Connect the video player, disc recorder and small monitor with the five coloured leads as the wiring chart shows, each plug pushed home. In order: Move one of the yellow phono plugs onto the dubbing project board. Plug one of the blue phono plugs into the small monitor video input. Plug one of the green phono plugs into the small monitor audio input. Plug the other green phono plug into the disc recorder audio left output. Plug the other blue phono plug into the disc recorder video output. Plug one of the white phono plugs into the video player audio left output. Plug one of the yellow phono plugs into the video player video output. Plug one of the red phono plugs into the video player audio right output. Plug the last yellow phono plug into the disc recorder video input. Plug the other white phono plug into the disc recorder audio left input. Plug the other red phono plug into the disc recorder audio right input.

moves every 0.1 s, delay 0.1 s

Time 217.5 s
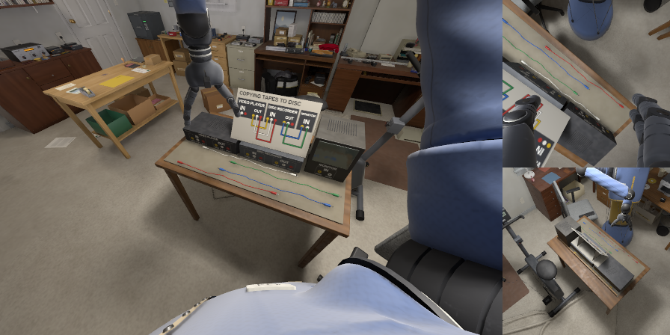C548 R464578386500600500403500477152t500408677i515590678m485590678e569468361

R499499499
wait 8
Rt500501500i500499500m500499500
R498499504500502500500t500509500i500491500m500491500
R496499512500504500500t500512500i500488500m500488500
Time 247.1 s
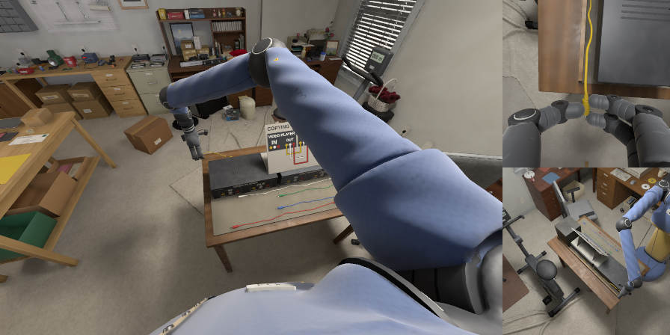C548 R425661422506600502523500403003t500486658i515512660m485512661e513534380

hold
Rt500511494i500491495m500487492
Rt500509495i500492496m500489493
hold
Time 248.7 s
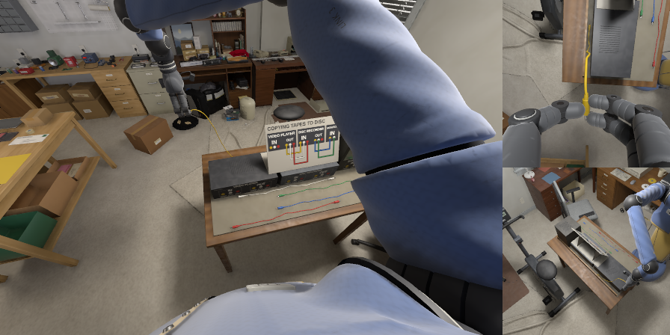C548 R425594422506600502523501403003t500487658i515512660m485512661e515488367

R500470499e488475481
R500473499e490483486
R499474499e491489489
R499474498e492492490
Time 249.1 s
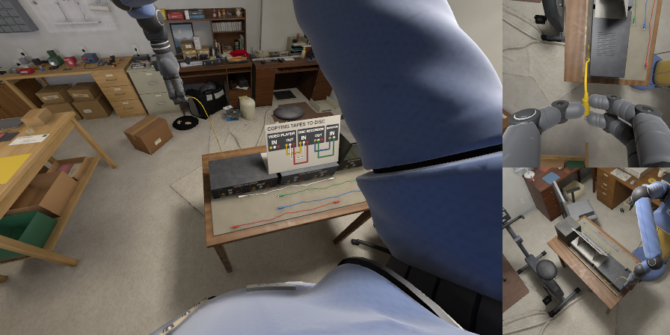C548 R426581422507600502522500403003t500486658i515512660m485512661e512475358

R499473498e491492491
R499473498e490492490
R499473499
R499474498e488491487
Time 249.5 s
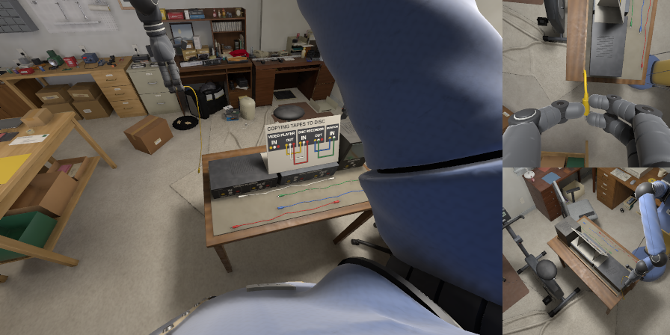C548 R425569422507600502522500403003t500486658i515512660m485512661e510469354

R499474498e487487483
R500459498e481483477
R500440498e474481470
R498437497500500500500m500487491e469481464
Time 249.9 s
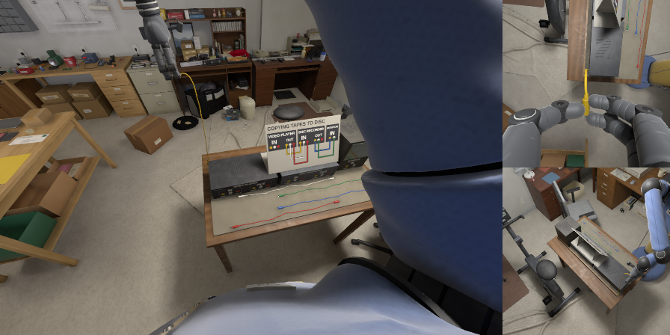C548 R426556422507600502522500403003t500486658i515512660m485512661e506461345

R498447497t500510495i500491496e468487466
R499465498e474496478
R500482499500501499500t500509495i500493496e484502489
R501494497500503499500e492502495
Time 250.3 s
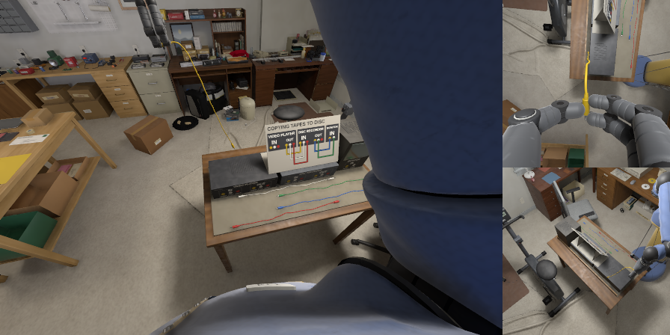C548 R425533422506600502522500403003t500486658i515512660m485512661e497453332

R503498495500505500500t500509496e499500499
R504499491500508500500e503498500
R504498489500510500500e504498501
R505498486500512500500t500509495i500492496e507497502
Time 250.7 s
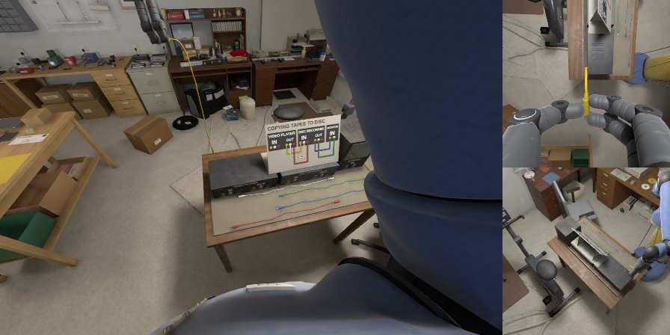C548 R426531420507600501514500401003t500486658i515512660m485512661e497451330

R506499485500515500500i500493496e509496501
R508500483500517500500t500510495i500492496m500486490e513496503
R510500481499519500500t500512494i500490495m500485489e516495504
R512499479499522500500t500513492i500489494m500484488e520492502
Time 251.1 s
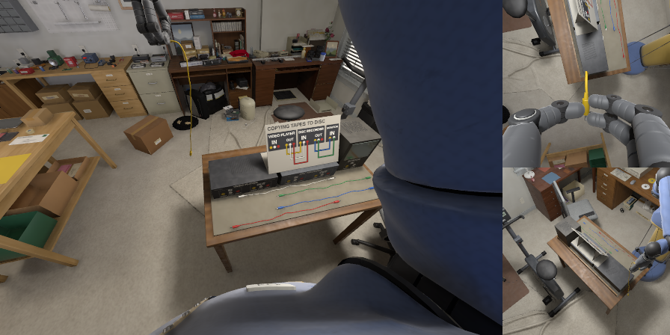C548 R429531414507600500492501400003t500486658i515512660m485512660e505447330

R514499476499524500500e524489500
R518499473500526500500e530489501
R521498470500529500500t500513493e536490503
R524499468499531500500e540492505
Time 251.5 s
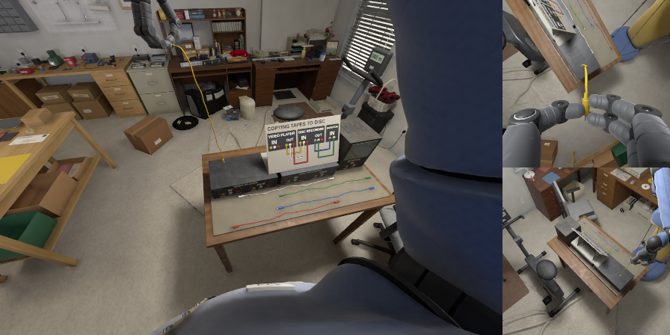C548 R436531404506600498456501410003t500486658i515512660m485512660e518441330

R525499467499531500500e543493505
R525499466499530500500e545496507
R525499466498528500500e542495502
R524499468498526500500e539497500
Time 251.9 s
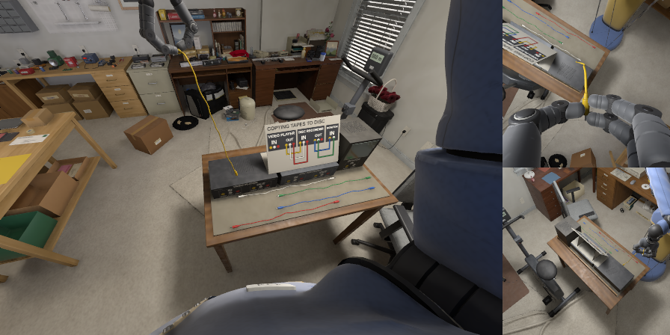C548 R447531390504600496420501440003t500486658i515512660m485512660e540437332

R522499468499524500500e539502504
R520502471499521500500e535505506
R518507474498519499500e530501501
R515522477498517499500e527506507
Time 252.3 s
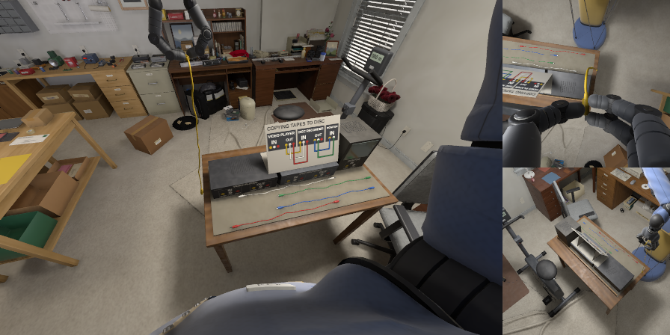C548 R457532377501600495404500473003t500486658i515512660m485512660e558437332

R513537478499514500500e528518520
R511547482499511500500e525526527
R509547486499510500500e519526527
R506538488500507500500
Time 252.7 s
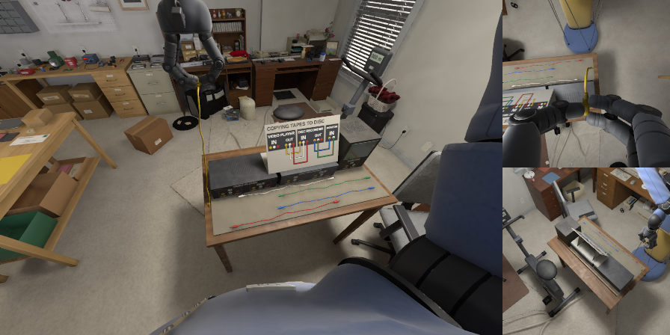C548 R464547368500600493400500495003t500486658i515512660m485512660e569443339

R503528490500504500500e510522521
R501526493500502500500e507524522
R500529497500501500500t500510495i500492496m500485489e503521520
R500521498t500508496i500494497m500487490e501513512
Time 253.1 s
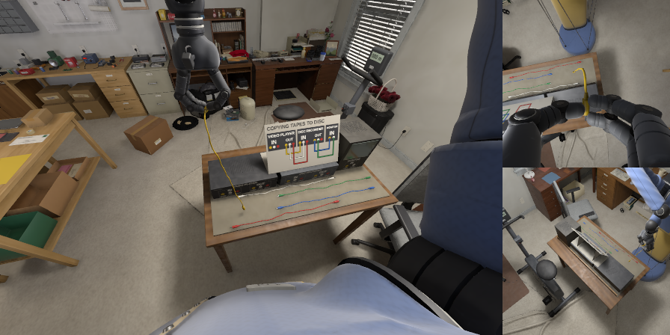C548 R466562365500600493400500503003t500486658i515512660m485512660e573452347

Rt500509496i500493497m500486490e502506505
R499499498
Rt500508496m500487490
hold
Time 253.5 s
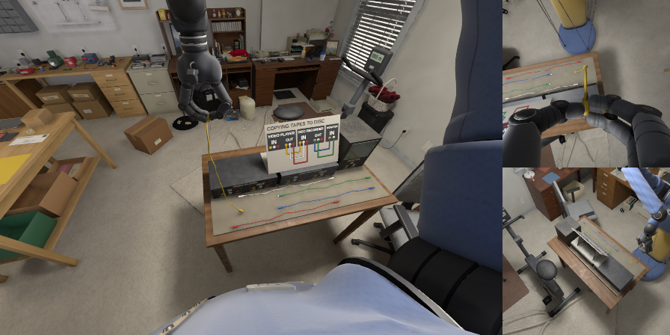C548 R466568364500600493400500503003t500486658i515512660m485511660e573455350

hold
hold
hold
hold
